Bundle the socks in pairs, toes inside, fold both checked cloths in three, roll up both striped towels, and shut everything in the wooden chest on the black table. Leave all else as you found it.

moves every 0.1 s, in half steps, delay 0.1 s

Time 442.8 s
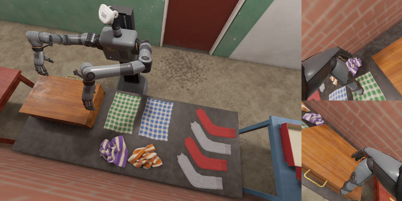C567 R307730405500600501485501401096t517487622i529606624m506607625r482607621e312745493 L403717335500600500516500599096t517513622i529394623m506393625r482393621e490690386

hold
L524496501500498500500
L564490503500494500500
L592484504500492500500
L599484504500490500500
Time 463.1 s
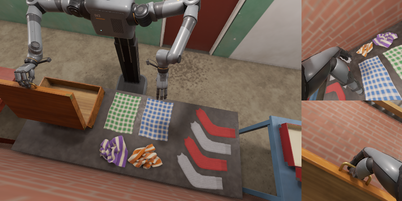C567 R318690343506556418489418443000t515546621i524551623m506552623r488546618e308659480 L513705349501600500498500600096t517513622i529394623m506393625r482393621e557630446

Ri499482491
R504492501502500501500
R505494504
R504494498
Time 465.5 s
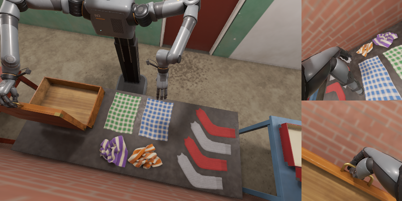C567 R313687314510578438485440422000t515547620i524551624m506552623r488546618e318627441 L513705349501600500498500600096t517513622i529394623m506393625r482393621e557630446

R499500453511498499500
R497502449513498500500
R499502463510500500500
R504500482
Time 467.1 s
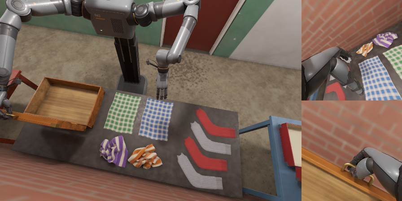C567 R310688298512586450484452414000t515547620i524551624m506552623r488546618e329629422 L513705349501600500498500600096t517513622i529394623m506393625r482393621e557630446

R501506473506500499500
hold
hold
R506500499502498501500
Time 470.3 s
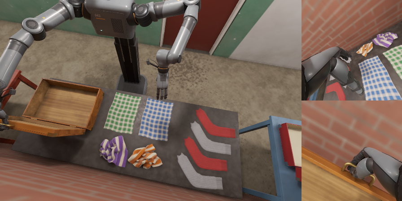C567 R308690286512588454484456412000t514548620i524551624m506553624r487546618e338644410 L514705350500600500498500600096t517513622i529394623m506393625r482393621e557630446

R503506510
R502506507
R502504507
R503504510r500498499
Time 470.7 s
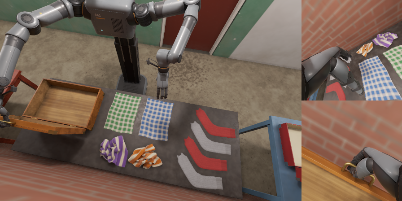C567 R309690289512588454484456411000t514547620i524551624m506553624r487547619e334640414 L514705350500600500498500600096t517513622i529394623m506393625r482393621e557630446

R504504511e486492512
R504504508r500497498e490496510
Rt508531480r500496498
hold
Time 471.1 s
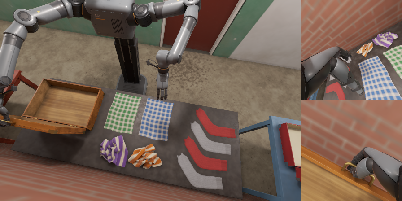C567 R309690290512588455484457411000t514548620i524552624m506553624r487548619e332638415 L513705349501600500498500600096t517513622i529394623m506393625r482393621e557630446

hold
R503508505t506524486i499487494m500492496r500497499
Rt502509496i500495498m500497498r500499500
Rt500499500i500501500m500501500r500501500
R502508504t500499500m500501500r500502500
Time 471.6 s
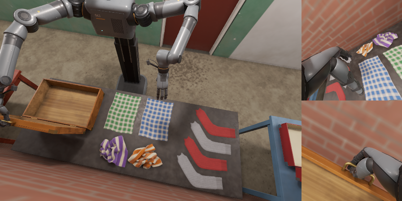C567 R309690290512588455484457411000t515548620i524554625m506554624r487549619e332639416 L514706349500600500498500600096t517513622i529394623m506393625r482393621e557630446

Rt500498500i500500499m500501500r500502500
Rt500498500i500501500m500502500r500503500
Rt500494501i501506500m500505500r499509501
Rt501485502i501513500m500510500r499516502
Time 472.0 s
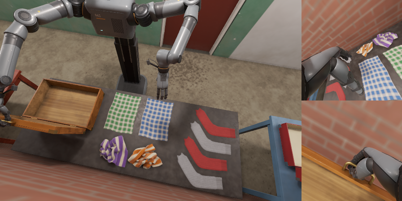C567 R309690290512589455484457411000t515546620i524557625m506557624r487553619e332639416 L514705349500600500498500600096t517513622i529394623m506393625r482393621e557630446

Rt501475503i502518499m500516500r498518501
Rt502470503i501514500r499512501
R502508501t501468503i501507500r499509500
Rt500469503
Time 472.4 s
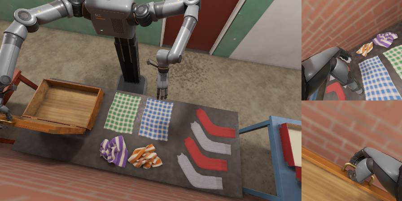C567 R309689290512588454484456412023t519533620i526573624m506572624r485570621e332639416 L514705349500600500498500600096t517513622i529394623m506393625r482393621e557630446

Rt499469502
Rt499469502
Rt498468502
Rt498469502
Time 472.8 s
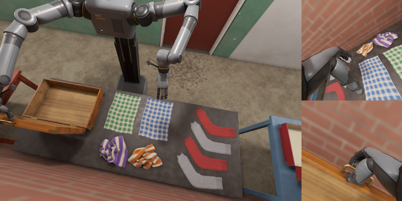C567 R309687290512588454484456412032t519525621i526573624m506573624r485573621e333638415 L514706349500600500498500600096t517513622i529394623m506393625r482393621e557630446

Rt497470502
Rt497470501
Rt497469501
hold
hold
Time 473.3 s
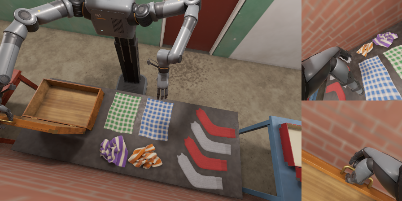C567 R309687289512588454484456412033t518524622i526573624m506573624r485573621e333638415 L514706350500600500498500600096t517513622i529394623m506393625r482393621e557630446

Rt497469499
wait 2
Rt497470499
Rt497471499
Rt497473499
Rt497475500
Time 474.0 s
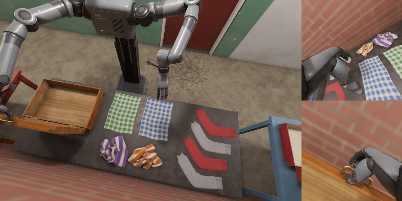C567 R309687290512588454484456412034t518523621i526573624m506573624r485573621e333638415 L514706349500600500498500600096t517513622i529394623m506393625r482393621e557630446

Rt498477500
Rt498478500
Rt498480500
Rt498481501
Rt498482501
Rt497483501
Rt497484501
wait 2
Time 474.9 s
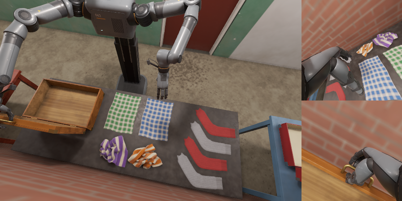C567 R310688290512588455484457411031t518526619i526573624m506573624r485573621e333638415 L514705350500600500498500600096t517513622i529394623m506393625r482393621e557630446

hold
hold
Rt497484502
hold
hold
Rt497485502
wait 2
Rt498486502
Rt498486503
hold
Re491514505
Re485520509
Re483524515
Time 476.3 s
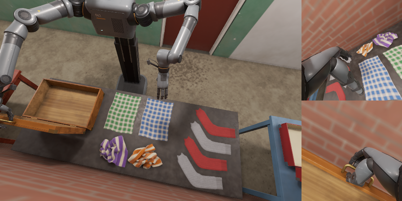C567 R310688290512588455484457411030t518527619i526573624m506573624r485573621e331640416 L514705350500600500498500600096t517513622i529394623m506393625r482393621e557630446

Rt497484503e483528512
R496522502t497483503e484530513
Rt497482503e486532512
R496522502t496481503e486538512
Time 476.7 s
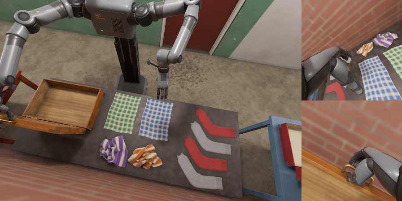C567 R310688290513588455484457411030t518527620i526573624m506573624r485573621e328644419 L514705350500600500498500600096t517513622i529394623m506393625r482393621e557630446

Rt496480503e487542510
R496522502t496479503e491538508
Rt497479503e492540507
R495524503t496478503e495546506 Le500500500
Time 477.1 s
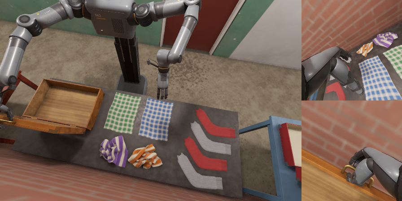C567 R310688290513588455484457411031t518526621i526573624m506573624r485573621e326651420 L514705350500600500498500600096t517513622i529394623m506393625r482393621e557630446

R493524502t496477503e499548504
R493524502t497476503e503548502
R492526504503502500500t496476502e503548502
Rt497475501e506546502
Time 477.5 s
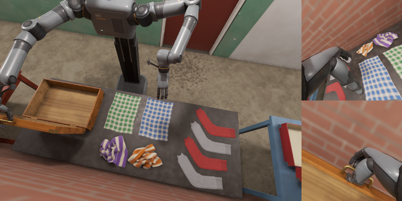C567 R310687290513588454484456411031t518526623i526573624m506573624r485573621e327660420 L514705349500600500498500600096t517513622i529394623m506393625r482393621e557630446

Rt496474501e510548500
R492528504t496473501e515548497
Rt496472500e519548495
R491528505t495472500e521544493
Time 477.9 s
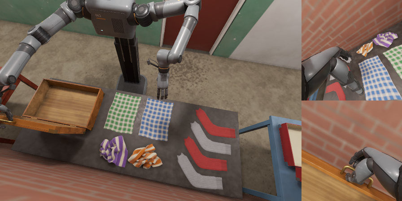C567 R311687290513588454484456412032t518525623i526573624m506573624r485573621e330668418 L514706350500600500498500600096t517513622i529394623m506393625r482393621e557630446

R491524508t495471500e518538494
R492502514t495470500e503522505
R493480522t495470499
R495472532
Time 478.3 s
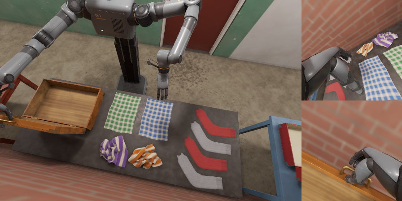C567 R310684292512589456484458411050t515507624i526573624m506573624r485573621e330672419 L514706349500600500498500600096t517513622i529394623m506393625r482393621e557630446

R500464536t500499499
R506458538t503518501
R509460540t503522501
R516476544500500500500t502516500 L504502501
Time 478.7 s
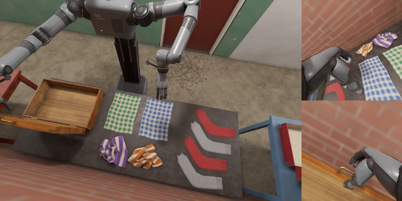C567 R310676300512589455484458411044t516512624i526573624m506573624r485573621e324673426 L513705349500600500498500600096t517513622i529394623m506393625r482393621e557630446

R520492549
R518500555
R515500558
R515500558500500500500 L497500500
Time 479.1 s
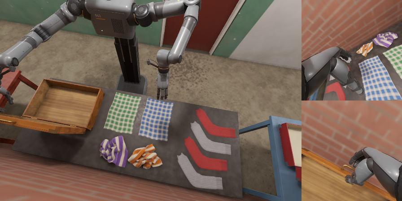C567 R315675311512589455484457411037t516520624i526573624m506573624r485573621e318677437 L514705349500600500498500600096t517513622i529394623m506393625r482393621e557630447

R518498558
R522498556
R520500549
R510500529
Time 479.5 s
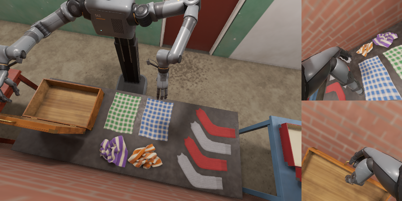C567 R319675323512588455484457411037t516520624i526573624m506573624r485573621e315679449 L514706349500600500498500600096t517513622i529394623m506393625r482393621e557630446

hold
R500502500
hold
R506502505502498501500t500496500i500504500m500505500r500504500
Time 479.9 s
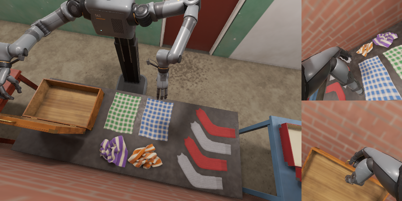C567 R320675324512589455484457411037t516520624i526573624m506573624r485573621e314679450 L514706349500600500498500600096t517513622i529394623m506393625r482393621e557630446

R531506522508492503500
R559510539513488506500
R572510547517484508500
R574510546517484508500
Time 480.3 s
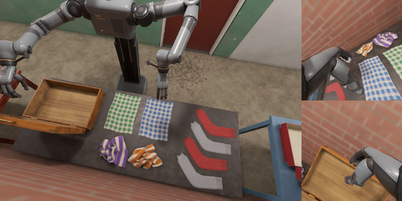C567 R330677331512592464493464407045t516516624i526577624m506578624r485577621e313678453 L514706349500600500498500600096t517513622i529394623m506393625r482393621e557630446

R574512546517484508500
R572514544518484509500
R572514544518482509500e493480505
R574514546517482508500
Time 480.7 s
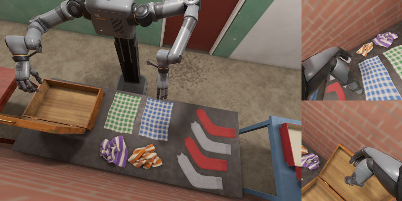C567 R345680341509597476506476403045t516516624i526577624m506578624r485577621e312675455 L514706349500600500498500600096t517513622i529394623m506393625r482393621e557630446

R572512547517484508500
R574512546517484508500
R572512544518484506500
R572514544519484508500
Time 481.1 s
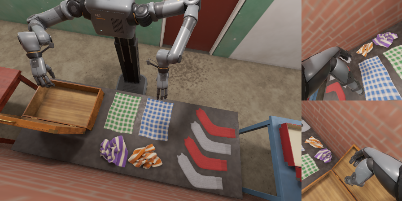C567 R361683352505599489519488402045t516516624i526577624m506578624r485577621e311673453 L514706349500600500498500600096t517513622i529394623m506393625r482393621e557630446

R574514546518484509500
R567512541515486507500
R540506524509492505500
R511502509
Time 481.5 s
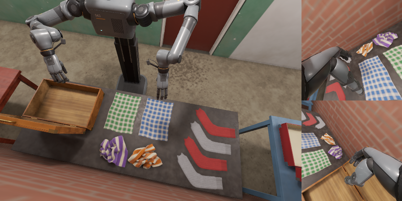C567 R373686360499600500528500404045t516516624i526577624m506578624r485577621e312671448 L514706349500600500498500600096t517513622i529394623m506393625r482393621e557630446

R499500502501498498500
hold
hold
hold
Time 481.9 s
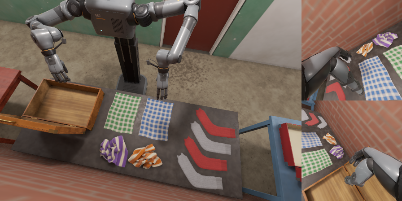C567 R373686361500600500529500404045t516516624i526577624m506578624r485577621e312671448 L513706349501600500498500600096t517513622i529394623m506393625r482393621e557630446

L496498499499500504500
L481494498498498512500
L460490496498494522500
R500500500 L438484494499490533500
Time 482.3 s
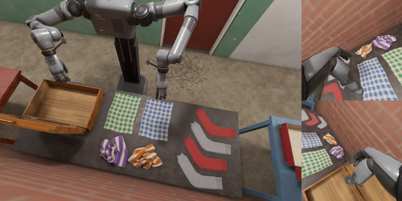C567 R374686361500600500529500404045t516516624i526577624m506578624r485577621e312671448 L509704349492600499496501600096t517513622i529394623m506393625r482393621e557630446

L421476493498488544500
L407466492499484556500
L394454492503478567500
L387438492506474579500
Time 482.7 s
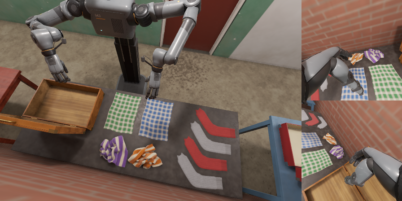C567 R374686361500600500529500404045t516516624i526577624m506578624r485577621e312671448 L488697347454589496484496599096t517513622i529394623m506393625r482393621e557631442

L385422490510470587500
L390408487517466598500
L402394481523462605500
L423386475531458612500
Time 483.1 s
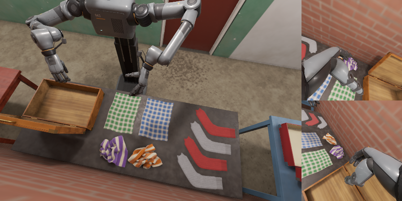C567 R373686361500600500529500404045t516516624i526577624m506578624r485577621e312671448 L463675344409539486472468590096t517513622i529394623m506393625r482393621e557632438

L446384468539456618500
L473390460547454624500e500520474
L503406451554450628500
L531426445561448635500
